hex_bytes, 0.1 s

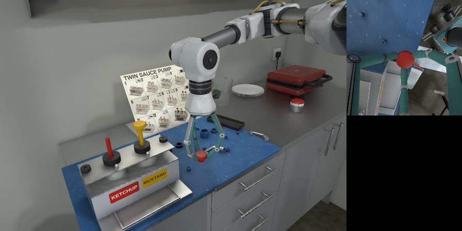R 60 406 564, 0 100 0, 30 0 -95, 31, tips 0 -21 198, 20 12 199, -18 11 199. Base. Camera 525, -2 43 90, 100 6 0

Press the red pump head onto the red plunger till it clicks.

7147DF7217FA80280DE7F800800800800800800800800800800800800
